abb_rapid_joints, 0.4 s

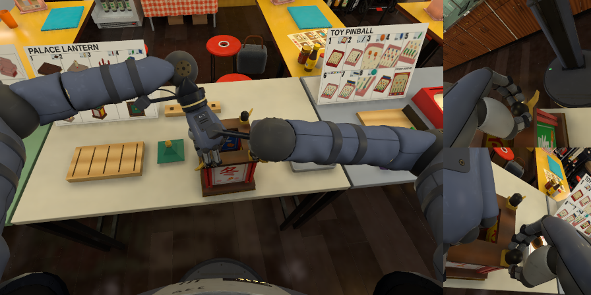R joints 62 33 -80 131 31 -107 96, 431 -87 218, 0 0 -100, 98 -20 0, 21, tips 9 29 124, 25 63 125, 7 68 126, -9 40 57, -22 40 52. L joints 78 28 -88 94 116 -82 -84, 413 42 217, 0 0 -100, 84 55 0, 20, tips 21 -30 123, 24 -65 124, 5 -66 124, -10 -41 57, -22 -42 51. Torso joints 794. Base. Head 0 56. Camera 121 1 694, 56 0 -83, 0 -100 0
T_ROB_R: MoveAbsJ [62.2,33.2,-80.0,130.8,31.1,-107.2,95.9], vmax, fine, tool0;
T_ROB_R: g_MoveTo 21.1;
T_ROB_R: Set_thumb [9.0,29.3,124.0];
T_ROB_R: Set_index [25.1,63.2,125.3];
T_ROB_R: Set_middle [7.1,67.5,126.2];
T_ROB_R: Set_ring [-9.4,40.3,57.1];
T_ROB_R: Set_little [-21.9,40.4,51.8];
T_ROB_L: MoveAbsJ [78.1,27.7,-88.2,93.7,115.9,-82.1,-84.4], vmax, fine, tool0;
T_ROB_L: g_MoveTo 20.4;
T_ROB_L: Set_thumb [21.3,-30.3,123.4];
T_ROB_L: Set_index [23.7,-65.1,124.3];
T_ROB_L: Set_middle [5.4,-66.3,124.3];
T_ROB_L: Set_ring [-9.9,-41.3,57.0];
T_ROB_L: Set_little [-21.9,-41.9,51.1];
Set_torso [794.3];
Set_base [0.0,0.0,0.0];
Set_head [-0.1,56.1];

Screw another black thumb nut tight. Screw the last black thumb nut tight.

T_ROB_R: MoveAbsJ [68.6,34.4,-79.0,133.2,38.2,-106.8,93.9], vmax, fine, tool0;
T_ROB_R: g_MoveTo 37.8;
T_ROB_R: Set_thumb [13.2,21.0,124.2];
T_ROB_R: Set_index [24.1,74.0,125.4];
T_ROB_R: Set_middle [6.2,73.2,125.7];
T_ROB_R: Set_ring [-9.9,40.1,62.7];
T_ROB_R: Set_little [-21.1,39.3,56.6];
T_ROB_L: MoveAbsJ [81.3,30.8,-85.6,97.2,118.1,-80.7,-75.9], vmax, fine, tool0;
T_ROB_L: g_MoveTo 37.7;
T_ROB_L: Set_thumb [15.8,-19.6,124.4];
T_ROB_L: Set_index [23.7,-72.2,125.3];
T_ROB_L: Set_middle [6.5,-72.7,125.4];
T_ROB_L: Set_ring [-9.9,-39.7,61.6];
T_ROB_L: Set_little [-21.4,-39.7,57.1];
Set_base [0.0,-0.1,0.0];
